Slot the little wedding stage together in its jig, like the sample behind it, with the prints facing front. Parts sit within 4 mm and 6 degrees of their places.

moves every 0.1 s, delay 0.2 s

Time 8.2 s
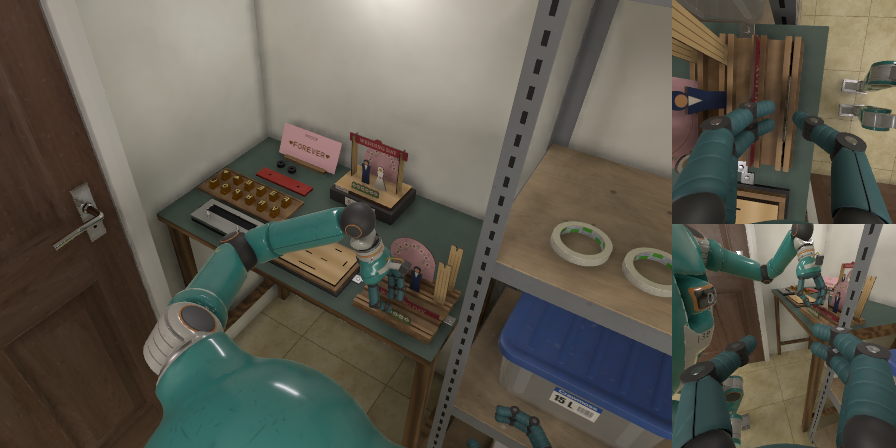C542 R566713354434510575575498566060t500461645i512538646m488538646e556755278 L530728435533594491447511416016t500517645i512483646m488483646e445707453

Lt500495498i500504499m500504499
Lt500507503i500497502m500497502
Lt500500502i500501501m500501501
Li500502501m500502501
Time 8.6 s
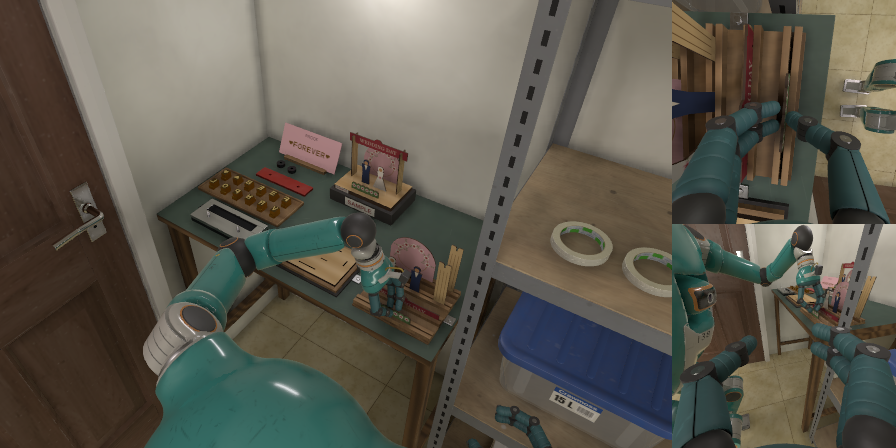C542 R566713354434510575575498566060t500461645i512538646m488538646e556755278 L530732435533594491447511416005t500510643i512488645m488488645e444708452

Lt500497501i500504501m500504501
Lt500496500i500504500m500504500
Lt500495500i500505500m500505500
Lt500495500i500505500m500505500
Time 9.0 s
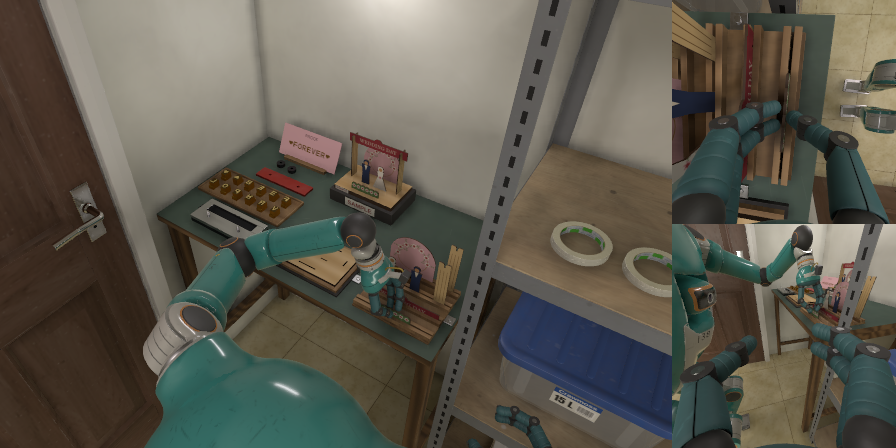C542 R566713354434510575575498566060t500461645i512538646m488538646e556755278 L530732435533594491447511416004t500510645i512490647m488490647e444708452

Lt500495497i500504498m500504498
Lt500483490i500513493m500513493
Lt500473482i500522488m500522488
Lt500470480i500524487m500524487
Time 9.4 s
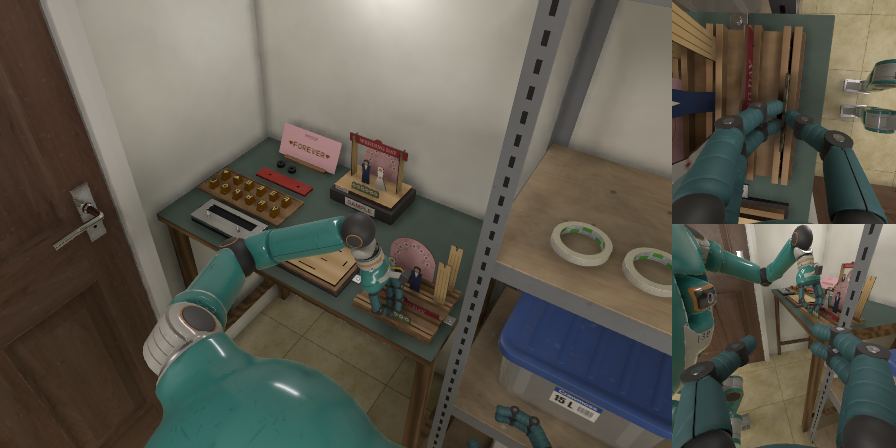C542 R566713354434510575575498566060t500461645i512538646m488538646e556755278 L530732435533594491447511416000t500508646i512492647m488492647e444708452

L500498500i500524487m500524487
L500491500
L498484501t500472481
L490482508
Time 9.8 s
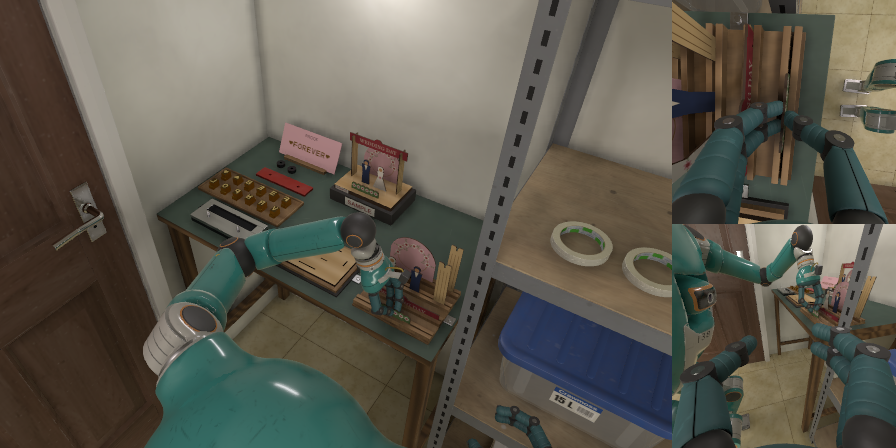C542 R566713354434510575575498566060t500461645i512538646m488538646e556755278 L530731435533594491447511416000t500506644i512493646m488493646e444707452

L479485517
L468491525
L462497530
L460499531
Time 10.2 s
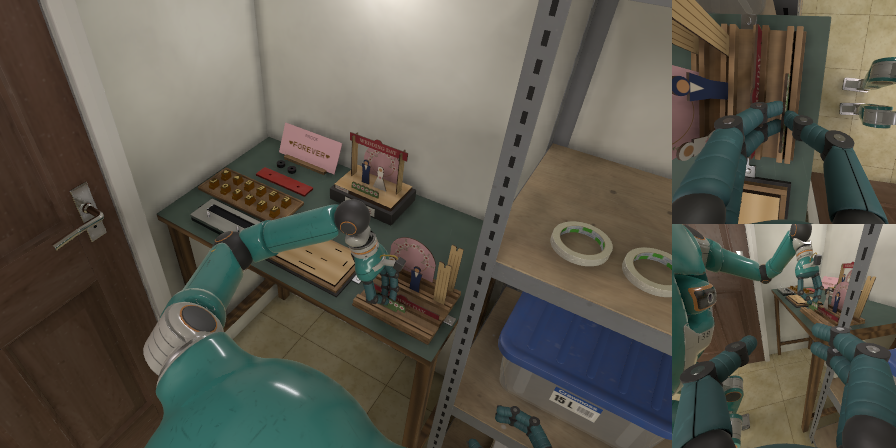C542 R566713354434510575575498566060t500461645i512538646m488538646e556755278 L524725441533594491447511416000t500506644i512493646m488493646e436703454

L459499532
L459498532
L459498532
L459499532
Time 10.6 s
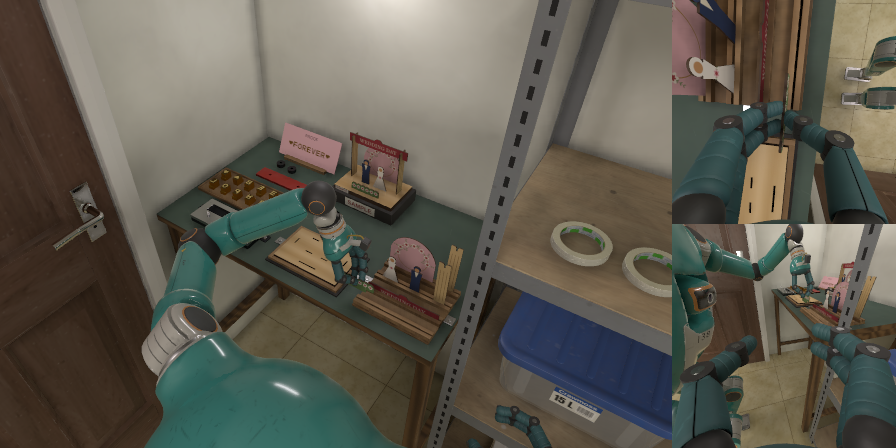C542 R566713354434510575575498566060t500461645i512538646m488538646e556755278 L506724455533594491447511416000t500506644i512493646m488493646e417701452

L461499531
L465499528
L471499523
L480501516
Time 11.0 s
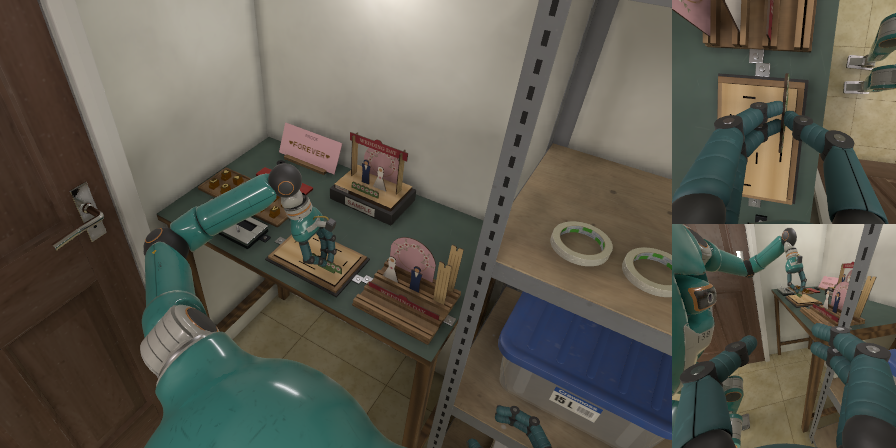C542 R566713354434510575575498566060t500461645i512538646m488538646e556755278 L488723468534594491447511416000t500506644i512493646m488493646e403697448

L488504510
L494506505
L498506501
L500504500
